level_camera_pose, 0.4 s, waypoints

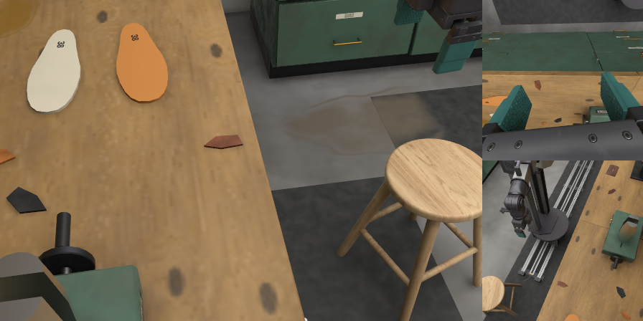R 244 444 651, -7 100 5, 31 7 -95, 94. Camera 1621, 0 72 69, 100 0 0
R561611413493600505531507405094

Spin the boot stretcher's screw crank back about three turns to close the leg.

R525609413470595510563528428094
